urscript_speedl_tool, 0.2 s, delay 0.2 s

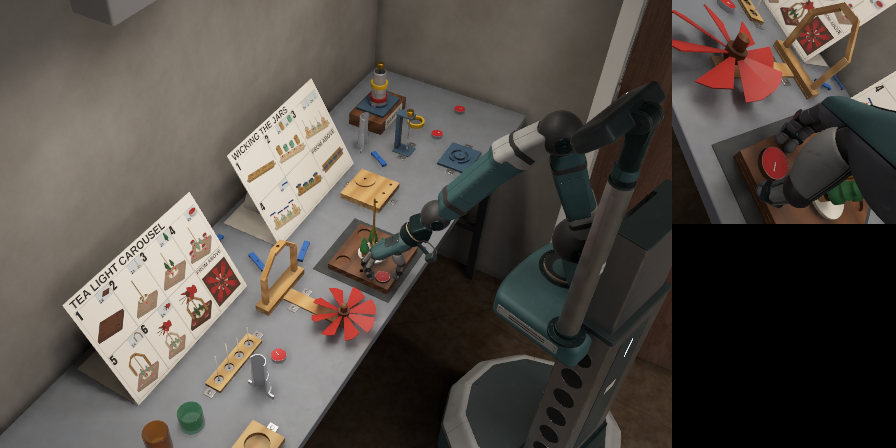R 139 1441 1291, -2 100 0, -100 -2 6, 47, tips 15 15 124, 24 77 125, 6 78 126. Base. Camera 1477, 1 70 72, 100 -1 0

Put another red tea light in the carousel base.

speedl(in_tool([-0.040, -0.054, -0.106, -0.06, -0.01, 0.09]), a=5)
rq_move(120)
set_thumb([0.001, -0.007, 0.000])
set_index([0.001, 0.005, 0.000])
set_middle([0.000, 0.007, 0.000])
set_base([0.000, 0.000, 0.00])
